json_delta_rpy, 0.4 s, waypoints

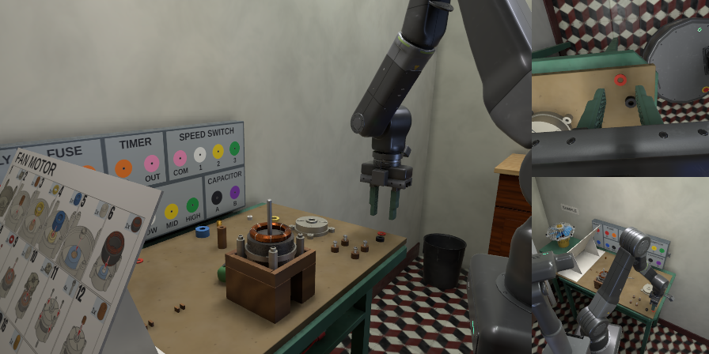R 352 -302 73, 0 1 -100, -96 28 0, 38. Base. Camera 243 608 381, 41 -88 -24, -91 -42 -1

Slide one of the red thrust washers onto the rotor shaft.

{"arm": {"position": {"x": 0.0, "y": 0.2, "z": -47.1}, "rotation": {"roll": -0.4, "pitch": 0.1, "yaw": 0.0}}, "base": {"forward": 0.0, "left": -0.1, "turn_left": 0.0}}
